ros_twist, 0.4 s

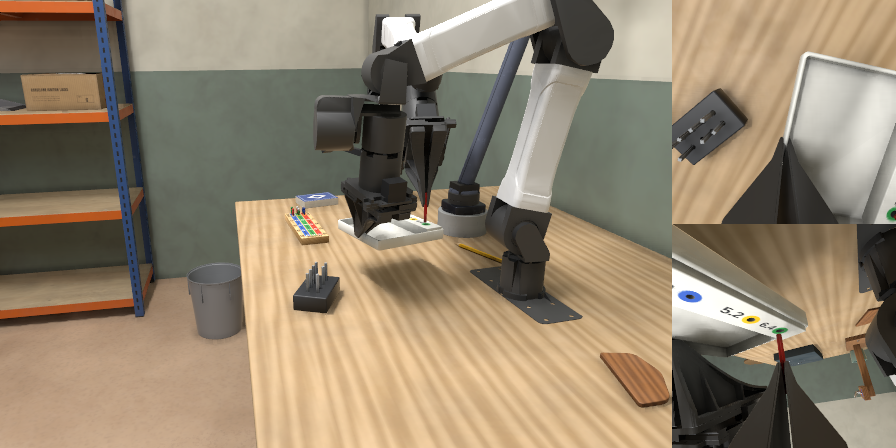R 183 209 134, 20 72 -67, -96 27 1, 3. L 288 201 91, 2 -16 -99, -98 -19 1, 2. Camera 523 940 342, -25 -92 -30, -96 26 -1

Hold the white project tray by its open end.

right_twist: {linear: {x: 0.001, y: 0.001, z: -0.018}, angular: {x: 0.01, y: 0.00, z: 0.00}}
right_gripper: {position: 0.000}
left_twist: {linear: {x: 0.003, y: 0.001, z: 0.000}, angular: {x: 0.01, y: -0.01, z: 0.00}}
left_gripper: {position: 0.000}
